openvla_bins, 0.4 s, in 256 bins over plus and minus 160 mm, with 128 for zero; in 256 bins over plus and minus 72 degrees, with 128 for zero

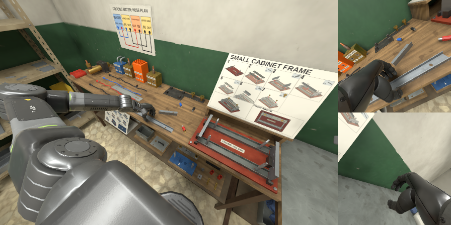R 624 156 315, 54 55 64, 77 -63 -11, 33, tips 15 23 124, 24 70 125, 7 71 125, -10 40 66, -22 39 60. L -124 32 736, 11 70 71, -54 64 -55, 45, tips 15 -17 124, 21 -76 126, 4 -77 125, -12 -77 122, -28 -79 109. Base. Head 34 46. Camera 580, -1 -69 -72

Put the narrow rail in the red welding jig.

128 128 128 128 128 128 86 128 128 128 128 128 128 128 128 128 128 128 128 128 128 128 128 132 133 128 128 128 121 128 128 128 128 128 128 128 128 128 128 128 128 128 128 128 128 128 128 128 128
